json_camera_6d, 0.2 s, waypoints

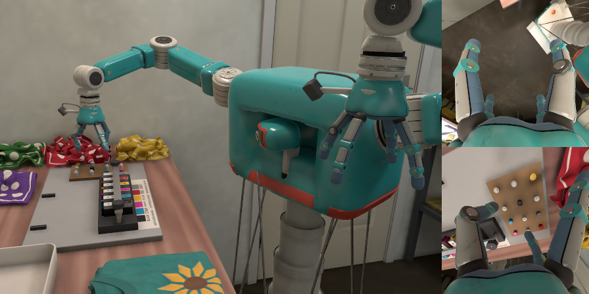R -405 -5 1218, -5 95 29, 73 -17 66, 63, tips 0 -44 123, 97 0 108, 0 33 123, -96 0 108. L 210 27 558, -3 96 29, -64 -24 73, 126, tips 0 73 123, 73 0 123, 0 -73 123, -73 0 123. Base. Camera 488, 3 -95 -30
{"right": {"position": [-0.405, -0.005, 1.218], "rotation": [-0.682, -0.246, 0.689, 0.730, -0.167, 0.663], "gripper": 0.063, "thumb": [0.000, -0.044, 0.123], "index": [0.097, 0.000, 0.108], "middle": [0.000, 0.033, 0.123], "ring": [-0.096, 0.000, 0.108]}, "left": {"position": [0.210, 0.027, 0.558], "rotation": [-0.770, 0.161, -0.617, -0.637, -0.243, 0.731], "gripper": 0.126, "thumb": [0.000, 0.073, 0.123], "index": [0.073, 0.000, 0.123], "middle": [0.000, -0.073, 0.123], "ring": [-0.073, 0.000, 0.123]}, "base": [0.000, 0.000, 0.000]}

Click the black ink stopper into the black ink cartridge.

{"right": {"position": [-0.411, 0.004, 1.226], "rotation": [-0.906, -0.163, 0.390, 0.420, -0.245, 0.874], "gripper": 0.041, "thumb": [0.000, -0.032, 0.123], "index": [0.096, 0.000, 0.109], "middle": [0.000, 0.020, 0.123], "ring": [-0.096, 0.000, 0.108]}, "left": {"position": [0.210, 0.027, 0.558], "rotation": [-0.770, 0.161, -0.617, -0.637, -0.243, 0.731], "gripper": 0.126, "thumb": [0.000, 0.073, 0.123], "index": [0.073, 0.000, 0.123], "middle": [0.000, -0.073, 0.123], "ring": [-0.073, 0.000, 0.123]}, "base": [0.000, 0.000, 0.000]}
